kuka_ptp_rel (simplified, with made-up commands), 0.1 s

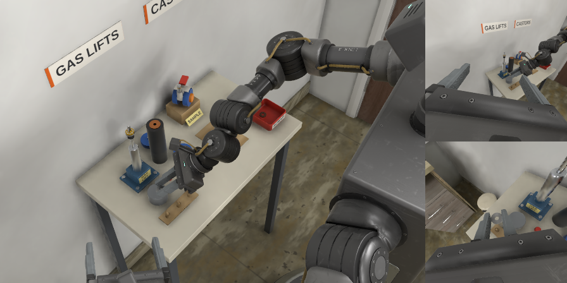R joints 70 5 -97 91 -29 -44 -79, 561 141 127, 55 53 -64, 70 -72 0, 24. L joints -32 60 52 131 -42 15 -119, 426 401 368, 75 -64 -20, -67 -70 -26, 110. Torso joints 736. Camera 64 642 1179, 35 -52 -78, -84 -55 -1

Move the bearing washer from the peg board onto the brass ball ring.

R: PTP_REL {A1 1.63, A2 0.57, A3 1.69, A4 -0.51, A5 -2.50, A6 1.47, A7 1.26}
R: GRIP(0.0)
